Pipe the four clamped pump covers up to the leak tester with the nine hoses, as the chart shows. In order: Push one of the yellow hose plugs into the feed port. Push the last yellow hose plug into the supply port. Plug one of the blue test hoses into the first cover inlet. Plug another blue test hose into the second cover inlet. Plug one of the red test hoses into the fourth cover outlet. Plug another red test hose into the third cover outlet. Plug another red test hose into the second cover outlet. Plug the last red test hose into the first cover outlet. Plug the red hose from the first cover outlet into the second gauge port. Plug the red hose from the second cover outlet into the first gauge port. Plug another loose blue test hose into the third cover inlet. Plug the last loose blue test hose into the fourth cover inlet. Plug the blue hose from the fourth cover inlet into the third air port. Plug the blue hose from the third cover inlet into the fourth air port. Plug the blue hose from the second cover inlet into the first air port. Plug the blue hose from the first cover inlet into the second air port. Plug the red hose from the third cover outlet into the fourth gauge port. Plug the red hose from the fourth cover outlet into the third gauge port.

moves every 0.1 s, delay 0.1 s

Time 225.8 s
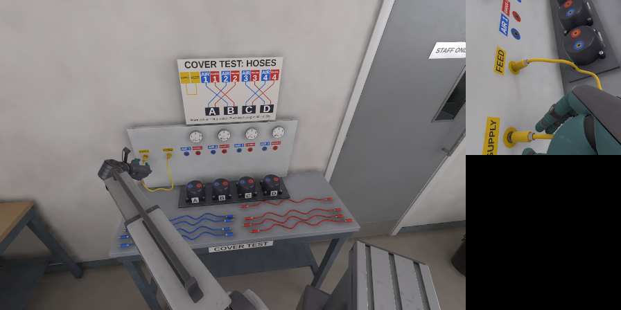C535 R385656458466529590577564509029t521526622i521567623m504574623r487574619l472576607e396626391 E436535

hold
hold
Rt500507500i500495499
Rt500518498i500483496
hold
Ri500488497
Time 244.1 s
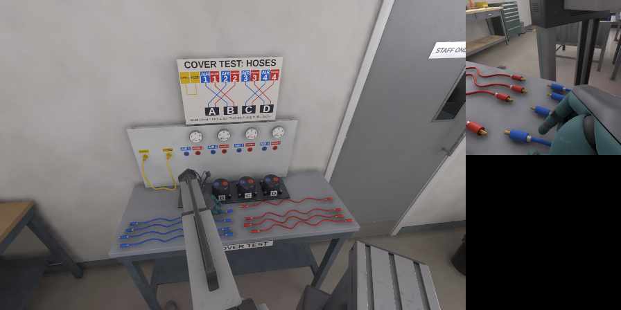C535 R484700424560577523526508404008t515529622i515567623m506536587r491531578l481532571e451656416 E436535

R496488492501498500500
R497493495501499500500
hold
hold
hold
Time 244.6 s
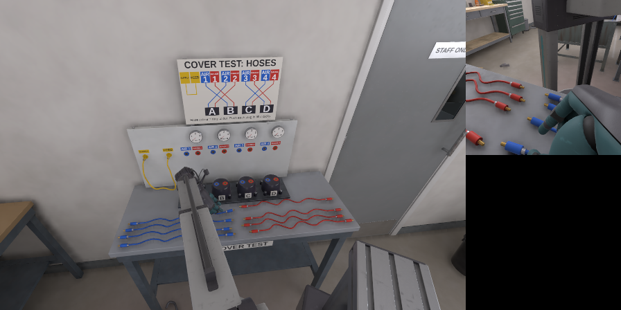C535 R483695421558577526529510405008t515529622i515567623m506536587r491531578l481532571e451651411 E436535

R505506503498500499500
R511511506497500499500
R515515508496501499500
R516517508495501499500
R512516506
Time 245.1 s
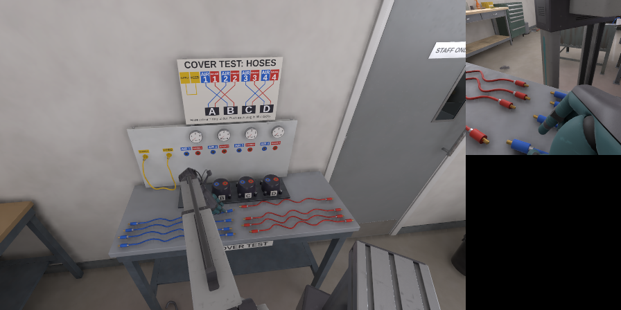C535 R487699423559578523529506404008t515529622i515567623m506536587r491531578l481532571e454655415 E436535

R508513503498500499500
R505511501
R503510501
R501506501
hold
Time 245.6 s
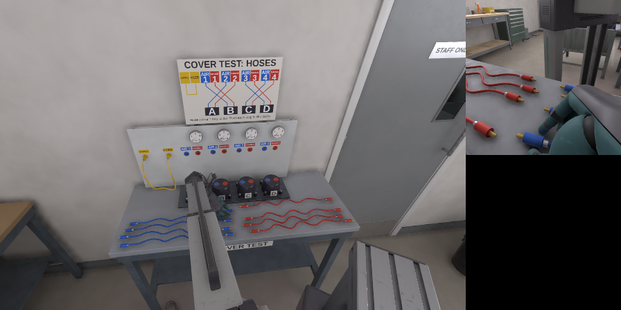C535 R491706425560578520528502404008t515529622i515567623m506536587r491531578l481532571e457662418 E436535

hold
R499502501501500499500t499503500i501496499
R499501501t499504500i501495499
Ri500496499
Rt499504500i500501500
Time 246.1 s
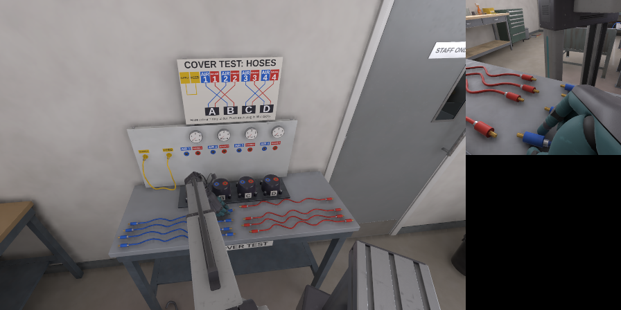C535 R491706425561577520528503404004t516531622i516563622m506536587r491531578l481532571e457662418 E436535

R500502500t498504500i499503501
Rt498504500
Rt498504500i499507501
R499503500t498505500
hold
